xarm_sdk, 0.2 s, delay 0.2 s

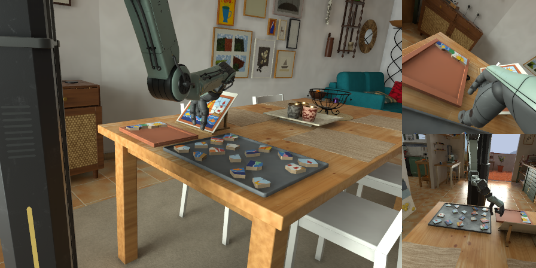R 425 447 71, 0 6 -100, -16 99 6, 30, tips 20 22 149, 19 90 150, 8 52 90, -13 48 80. Base. Camera -23 -691 371, 36 89 -27, 93 -36 5
arm.set_servo_cartesian([425.2, 447.2, 70.9, 176.7, 0.2, -170.7])
arm.set_gripper_position(219)
arm.move_thumb(19.6, 22.3, 148.9)
arm.move_index(19.4, 90.2, 150.0)
arm.move_middle(7.9, 52.1, 89.8)
arm.move_ring(-13.5, 48.4, 79.7)
base.move(0.0, 0.0, 0.0)

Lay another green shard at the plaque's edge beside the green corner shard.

arm.set_servo_cartesian([481.8, 338.9, 68.1, 178.3, 0.0, -173.2])
arm.set_gripper_position(218)
arm.move_thumb(19.7, 22.5, 148.9)
arm.move_index(19.0, 90.5, 150.6)
arm.move_middle(7.8, 52.0, 89.5)
arm.move_ring(-13.4, 48.4, 79.4)
base.move(0.0, 0.2, 0.0)
